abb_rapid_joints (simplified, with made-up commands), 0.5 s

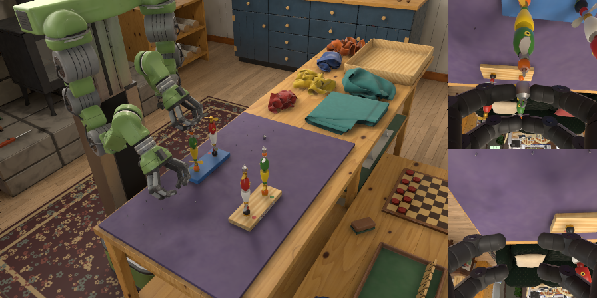R joints 14 -23 56 100 47 -116 -62, 532 -271 955, 63 0 -78, 0 100 0, 30, tips 18 -23 131, 18 23 131, -18 23 131, -18 -23 131. L joints -54 -28 82 82 20 -141 3, 425 -47 1031, 63 5 -78, -7 100 0, 10, tips 18 13 131, 18 -13 130, -18 -7 130, -18 6 130. Torso joints 658. Base. Camera 1180 -847 1679, -52 64 -57, 81 59 -7
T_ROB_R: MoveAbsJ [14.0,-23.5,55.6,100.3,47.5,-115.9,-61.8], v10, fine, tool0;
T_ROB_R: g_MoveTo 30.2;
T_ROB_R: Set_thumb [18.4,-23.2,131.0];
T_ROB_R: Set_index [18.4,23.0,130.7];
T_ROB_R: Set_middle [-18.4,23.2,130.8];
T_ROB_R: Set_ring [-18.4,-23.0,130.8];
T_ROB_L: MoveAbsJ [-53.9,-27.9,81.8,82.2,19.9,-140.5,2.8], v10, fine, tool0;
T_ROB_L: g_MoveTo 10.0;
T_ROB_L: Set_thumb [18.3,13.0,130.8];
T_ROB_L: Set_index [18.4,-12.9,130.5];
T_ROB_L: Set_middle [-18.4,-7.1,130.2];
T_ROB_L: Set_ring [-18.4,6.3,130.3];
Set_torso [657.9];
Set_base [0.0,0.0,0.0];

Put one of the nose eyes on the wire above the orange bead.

T_ROB_R: g_MoveTo 30.4;
T_ROB_R: Set_thumb [18.4,-23.1,131.0];
T_ROB_R: Set_index [18.4,23.3,130.7];
T_ROB_R: Set_middle [-18.4,23.1,131.2];
T_ROB_R: Set_ring [-18.4,-22.9,131.2];
T_ROB_L: MoveAbsJ [-53.9,-28.8,79.8,83.6,18.3,-137.9,1.8], v30, fine, tool0;
T_ROB_L: g_MoveTo 0.0;
T_ROB_L: Set_thumb [18.3,11.8,130.1];
T_ROB_L: Set_index [18.4,-10.4,129.3];
T_ROB_L: Set_middle [-18.4,-5.4,129.4];
T_ROB_L: Set_ring [-18.4,5.2,129.6];
Set_base [0.1,-0.1,0.0];
